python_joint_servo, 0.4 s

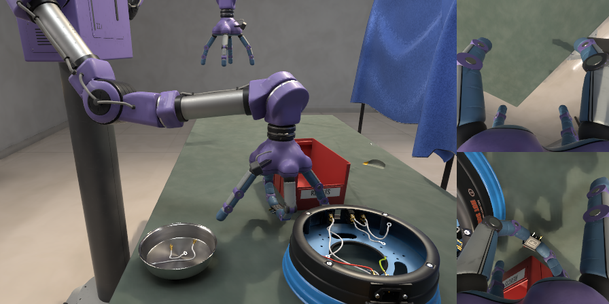R joints 33 12 65 50 -121 -72, 663 -380 786, 0 -2 -100, -32 95 -2, 23, tips 0 -21 162, 132 0 169, 0 22 162, -121 0 175. L joints -11 129 122 -81 71 -81, 444 406 1091, 0 0 -100, 0 -100 0, 195, tips 0 110 179, 110 0 179, 0 -110 179, -110 0 179. Camera 632 -1030 1152, -12 94 -32, 99 13 0
right.servo_j([0.574, 0.206, 1.133, 0.880, -2.118, -1.257])
right.gripper.move(0.023)
right.move_thumb(0.000, -0.021, 0.162)
right.move_index(0.132, 0.000, 0.169)
right.move_middle(0.000, 0.022, 0.162)
right.move_ring(-0.121, 0.000, 0.175)
left.servo_j([-0.200, 2.256, 2.128, -1.405, 1.235, -1.421])
left.gripper.move(0.195)
left.move_thumb(0.000, 0.110, 0.179)
left.move_index(0.110, 0.000, 0.179)
left.move_middle(0.000, -0.110, 0.179)
left.move_ring(-0.110, 0.000, 0.179)

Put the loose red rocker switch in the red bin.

right.servo_j([0.592, 0.222, 1.249, 1.034, -2.335, -1.108])
right.gripper.move(0.008)
right.move_thumb(0.000, -0.019, 0.161)
right.move_middle(0.000, 0.019, 0.160)
